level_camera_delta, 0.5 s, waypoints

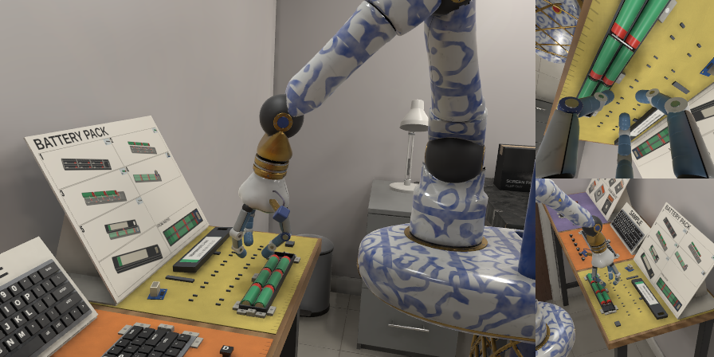R -18 318 829, -17 97 15, -96 -20 18, 36, tips 0 -26 147, 23 13 147, -22 12 146. Camera 378, 1 22 98, 100 -3 0

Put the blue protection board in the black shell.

R352506424486482482499t500500500i500500500m500500500
